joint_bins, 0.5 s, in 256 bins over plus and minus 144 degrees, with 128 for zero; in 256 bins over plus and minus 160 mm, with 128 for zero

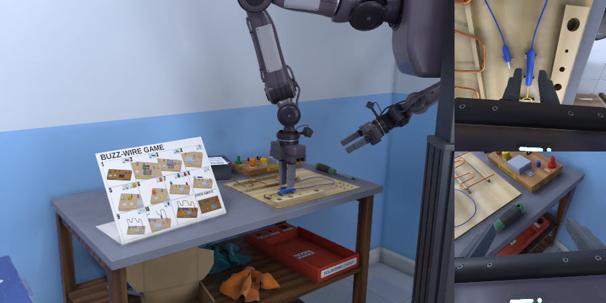R joints 64 11 -113 71 -6 14 60, 447 186 88, 1 84 -54, 100 -1 0, 110. L joints 37 103 -112 122 -18 -20 39, 118 420 45, 0 0 -100, -79 -61 0, 25. Torso joints 740. Base. Camera -1231 496 459, 97 8 -23, 8 -100 0

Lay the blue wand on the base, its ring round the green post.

128 128 128 128 128 128 128 255 127 125 127 125 131 128 128 57 128 128 128 128
